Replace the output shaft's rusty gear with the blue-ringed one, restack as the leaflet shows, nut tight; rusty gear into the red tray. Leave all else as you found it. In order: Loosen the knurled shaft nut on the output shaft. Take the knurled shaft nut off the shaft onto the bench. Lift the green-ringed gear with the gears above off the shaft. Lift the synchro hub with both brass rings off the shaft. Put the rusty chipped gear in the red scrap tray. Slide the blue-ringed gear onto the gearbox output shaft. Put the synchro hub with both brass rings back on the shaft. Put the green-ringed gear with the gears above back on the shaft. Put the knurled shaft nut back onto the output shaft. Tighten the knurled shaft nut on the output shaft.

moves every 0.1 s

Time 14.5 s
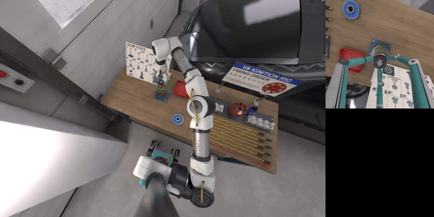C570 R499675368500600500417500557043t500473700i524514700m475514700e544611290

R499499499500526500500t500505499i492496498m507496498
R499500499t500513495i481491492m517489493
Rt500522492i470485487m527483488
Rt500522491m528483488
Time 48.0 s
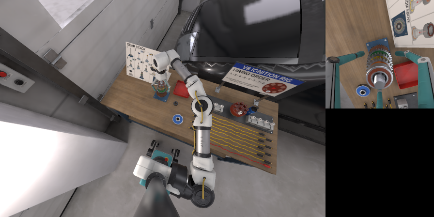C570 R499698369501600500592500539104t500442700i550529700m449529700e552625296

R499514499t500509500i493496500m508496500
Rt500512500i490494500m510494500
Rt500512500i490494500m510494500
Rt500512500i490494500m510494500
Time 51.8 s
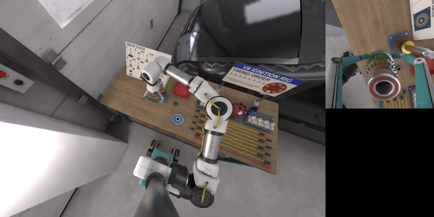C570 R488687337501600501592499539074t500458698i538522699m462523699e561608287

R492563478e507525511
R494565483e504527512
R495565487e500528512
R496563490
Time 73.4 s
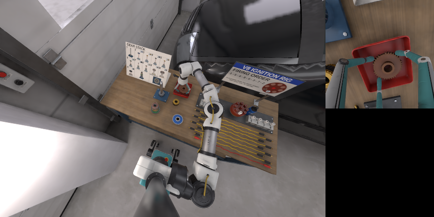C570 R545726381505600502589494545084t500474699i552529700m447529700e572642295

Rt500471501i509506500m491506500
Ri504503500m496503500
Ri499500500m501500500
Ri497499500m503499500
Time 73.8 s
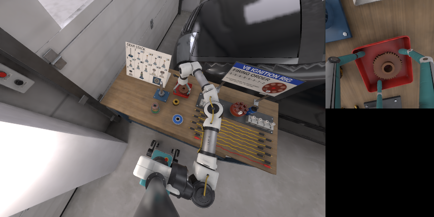C570 R545726381505600502589494545118t500443700i560535700m439535700e572642295

R499499499i496498500m504498500
Ri496498500m504498500
Ri496498500m504498500
Ri496498500m504498500
Ri496498500m504498500
Ri496498500m504498500
Ri496498500m504498500
Ri497498500m504498500
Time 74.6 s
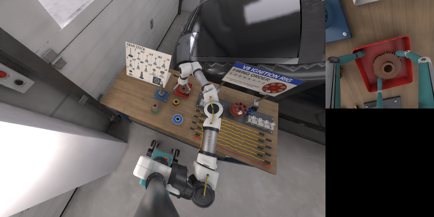C570 R545726381505600502589494545106t500443700i552530700m447530700e572642295

R499490499
R498478499i501500500m500500499
R498467496t500506500m499500500
R498463492500501501500t500511500
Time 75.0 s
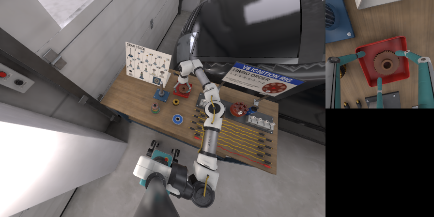C570 R545720380505600503589494545103t500446700i552530700m448530699e572639295

R496465479t500511500e516474491
R494469462499502501500t500512500e530469482
R492475446499502501500t500512500e540466475
R490480436499502502500t500504499i494497500m507496500
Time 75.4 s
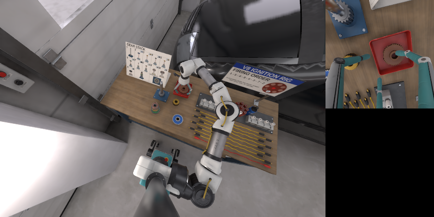C570 R543710368504600502590495543093t500462700i552530700m447530700e581628289

R489486431499502502500t500501500i500500499m501500500
R489491429t500503500i496498500m504498500
R489495428498502502500i494496500m507497500
R489499428i489494500m510494500e532487471
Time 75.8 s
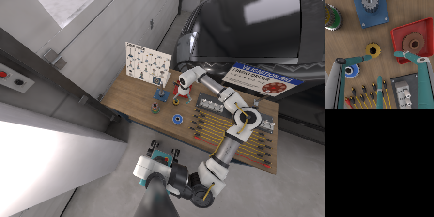C570 R540707345503600502591497541081t500465700i546526700m455526700e595619279

R488504429498502502500i490494500m510494500e529489473
R488509430i490494500m510494500e525493476
R489516433498502502500i490494500m511494500e523498479
R490522437t500510498i488493498m512494498e518502484
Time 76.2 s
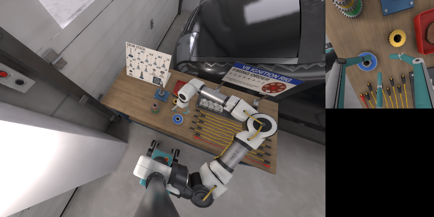C570 R536711322501600502592498540060t500466700i533519700m468519700e604616271

R491525449t500500499i499500500m501500500
R493523463t500498500i499500500m501500500
R495516478i501501501
hold
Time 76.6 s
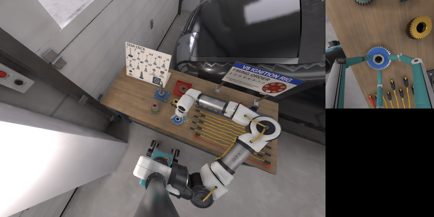C570 R534718310500600501592499539056t500466699i530518699m470518699e607617268

hold
hold
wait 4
R499500500
hold
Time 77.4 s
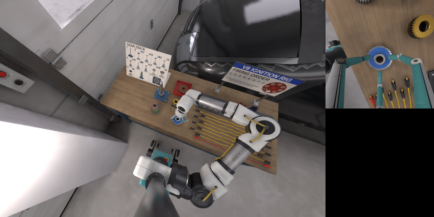C570 R534719309500600500592500539056t500466699i530517699m470518699e607617268

hold
hold
R498506500
R497513500
R497517500
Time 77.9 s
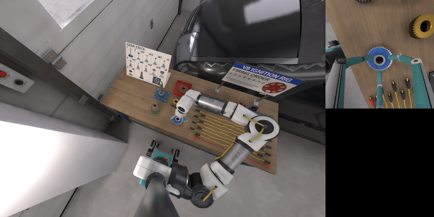C570 R534720310500600500592500539056t500466699i530517699m470518699e607618269

R497515499t500502500i498499500m502499500
R498510499t500508500i493496500m507496500
Rt500512500i490494500m510494500
R499502499t500512500i490494500m510494500
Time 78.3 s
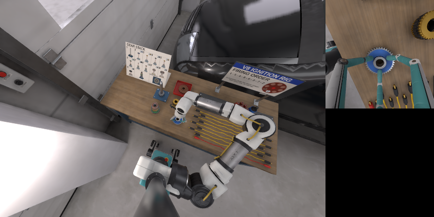C570 R534725309500600500592500539041t500474699i524514699m476514699e607620270

Rt500512500i490494500m510494500
Rt500502499i497498499m503498499
Rt500509497i488493496m512492496
Rt500515494i480488492m520487492
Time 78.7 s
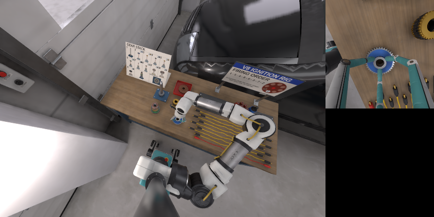C570 R534725310500600500592500539036t500476700i521512700m479513700e607621270

Rt500518494i477487491m523486491
R499494500m522487492
R498484501
R495469506e498487495
R490454513e493480496
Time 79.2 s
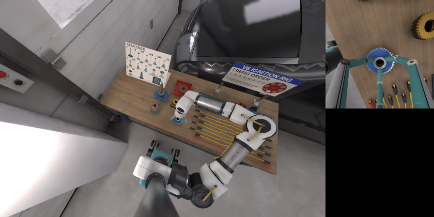C570 R533722310500600500592500539034t500478699i520512699m479512699e606619269

R486442520e487477499
R483438526e483479503
R480437530e480479505
R479439532e475481509
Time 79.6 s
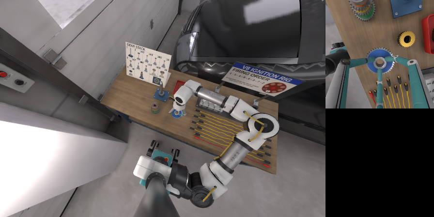C570 R529703318500600500592500539034t500478699i520512699m479512699e601612271

R478440534e473482510
R476441535e468484513
R475444537e464486515
R474446540e460487516
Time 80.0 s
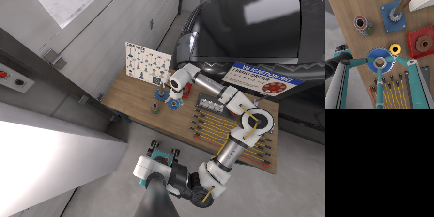C570 R522684330500600500592500539034t500478699i520512699m479513699e590605274

R473449542e456490518
R472451544e450493520
R470458547e444499523
R469465551e437506525
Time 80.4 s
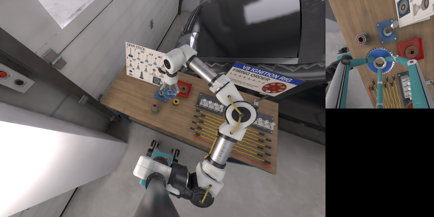C570 R513669345500600500592500539034t500478699i520512699m479513699e574603281

R467475552e431515527
R467487553e426524526
R471498546e429528523
R477505535
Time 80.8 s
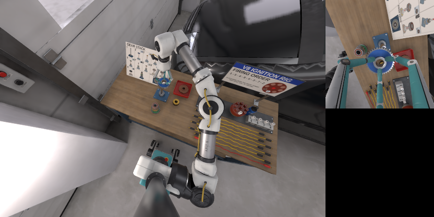C570 R503664363500600499592501539034t500478699i520512699m479513699e551609289

R485506521
R493503510
hold
hold
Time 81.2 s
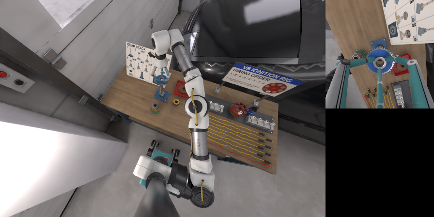C570 R499666368500600500592500539034t500478699i520512699m479513699e542614291

hold
hold
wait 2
R501497497i478486491m523487491
hold
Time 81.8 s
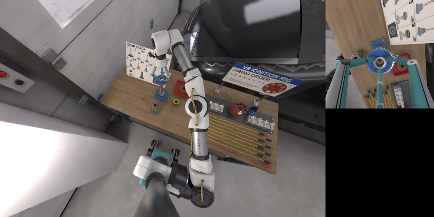C570 R499666369500600500592500539034t500478699i520512699m479513699e542614291

hold
hold
hold
R499505497
R499513497
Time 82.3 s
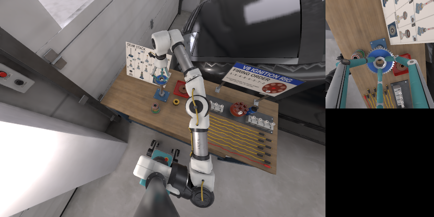C570 R499666368500600500592500539034t500478699i520512699m480513699e543614291

R499519497
R500521498
R500527498
R499535498
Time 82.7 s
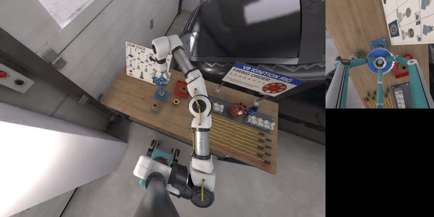C570 R499675368500600500592500539034t500478699i520512699m480513699e546615292

R499546498
R500554498
R500558498
R500558498
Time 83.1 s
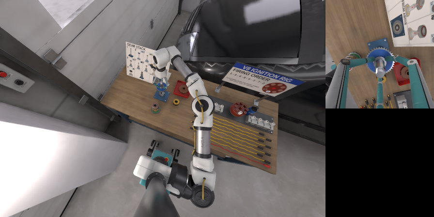C570 R499690368500600500592500539034t500477699i521511699m480513699e551622295

R500550498t500516495i477488491m521486491
R500540498
R500528498
R500520498t500513496i482491494m516490494e499510503
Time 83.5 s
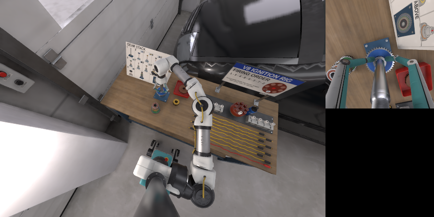C570 R499708368500600500592500539034t500477699i521512699m480512699e554629296

R500511498t500504499i494497498m506497498
R499505498t500499500i501500500m500501500
Rt500499500i501501500m499501500
Rt500498500i502501500m497501500
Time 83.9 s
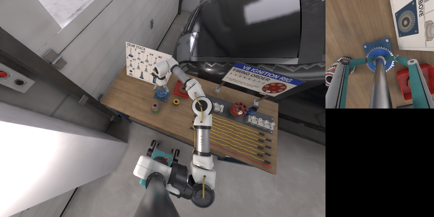C570 R499711368500600500592500539035t500476699i521512699m480512699e554630297

Rt500497500i502501500m496502500
Rt500494500i505503500m494503500
Rt500494500i505503500
Ri504503500
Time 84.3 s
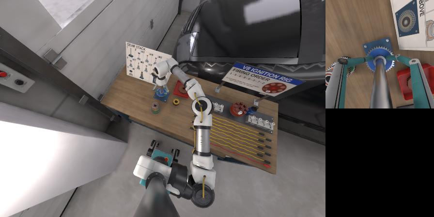C570 R499712368500600500592500539048t500470699i526515699m474516699e554630297

hold
Rm499500500
R499499500t500499500
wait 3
R498486499t500494500i506503500m494503500
R498472499t500488500i510506500m489506500
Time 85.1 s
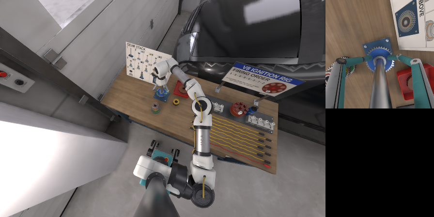C570 R499711368500600500592500539054t500466699i529517699m471516699e553630297

R498454499
R499441499
R499432499i502501500
R499429498
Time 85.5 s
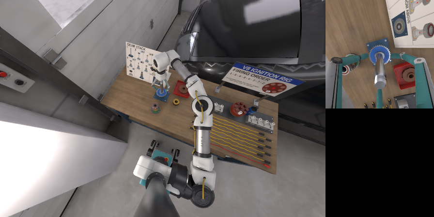C570 R499694369500600500592500539075t500456699i538522699m462522699e551623295

R499430498
R501433497m500500501
R510441491
R523454482
